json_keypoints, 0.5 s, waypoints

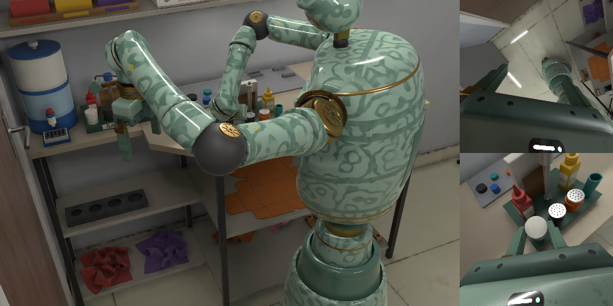R 435 -154 85, 19 -76 -62, -97 -25 2, 43. L 413 410 324, 0 0 -100, 0 -100 0, 110. Base. Camera -135 1150 889, 34 -76 -56, -92 -39 -3
{"right": {"points": [412.4, -62.4, 159.6, 465.2, -145.7, 84.3, 404.4, -161.7, 85.7]}, "left": {"points": [412.7, 410.2, 443.9, 412.7, 345.2, 323.9, 412.6, 475.2, 323.9]}, "base": [0.0, 0.0, 0.000]}

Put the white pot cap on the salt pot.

{"right": {"points": [417.7, -84.3, 172.6, 461.1, -152.9, 80.3, 409.9, -166.3, 81.3]}, "left": {"points": [412.6, 410.4, 443.8, 412.7, 345.3, 323.8, 412.6, 475.3, 323.8]}}
